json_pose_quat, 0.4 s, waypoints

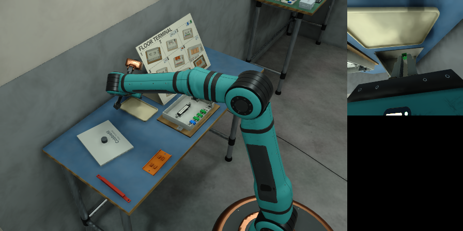R 822 -110 66, 13 -66 -74, 98 19 0, 12. Camera 47 754 1010, 40 -61 -69, -83 -55 0
{"arm": {"position": [0.822, -0.110, 0.066], "rotation": [0.278, 0.592, 0.720, -0.231], "gripper": 0.012}}

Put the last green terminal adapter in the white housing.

{"arm": {"position": [0.668, -0.158, 0.101], "rotation": [0.326, 0.402, 0.842, -0.155], "gripper": 0.007}}
